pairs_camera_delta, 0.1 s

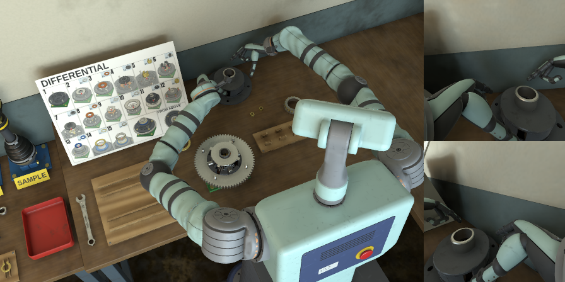R 106 -267 1474, -48 77 43, -66 -64 41, 61, tips 12 -11 103, 13 89 104, 5 36 62. L 11 -196 1432, 49 5 87, 66 64 -41, 61, tips 13 11 103, 13 -89 103, 6 -36 62. Base. Camera 1180, -1 -52 -85

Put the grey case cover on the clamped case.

R: position x=-1 y=+2 z=+2 grip=+1 middle middle_x=+0 middle_y=+0 middle_z=+0 | L: position x=+1 y=+1 z=+2 rotation rx=+0.2 ry=+0.1 rz=-0.1 thumb thumb_x=+0 thumb_y=+0 thumb_z=+0 index index_x=+0 index_y=+0 index_z=+0 middle middle_x=+0 middle_y=+0 middle_z=+0 | base forward=+0 left=+0 turn_left=+0.0
